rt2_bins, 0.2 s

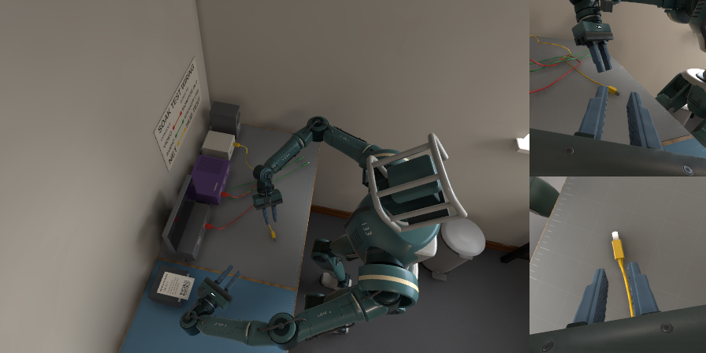R 429 -43 63, -29 50 -82, 86 51 0, 24. L 513 217 135, -40 -91 -6, -91 41 -2, 23. Base. Camera 373 539 1271, 9 -54 -84, -98 -21 4

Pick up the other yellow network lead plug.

0 125 134 121 128 128 128 200 128 128 128 128 128 128 202 128 128 128
